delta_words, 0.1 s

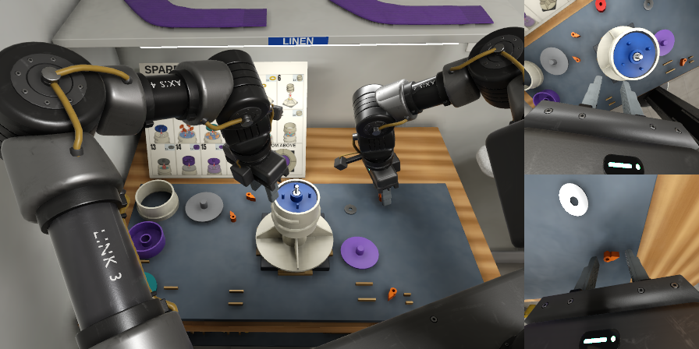R 279 780 670, 26 97 5, -18 0 98, 48. L -10 596 523, 15 98 15, 73 0 -68, 35. Base. Camera 814, -2 73 69, 100 2 0

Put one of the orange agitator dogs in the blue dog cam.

R right 0 close 31 L left 65 down 25 near 7 tipnear 4 cw 11 tipleft 4 open 3 B500500500
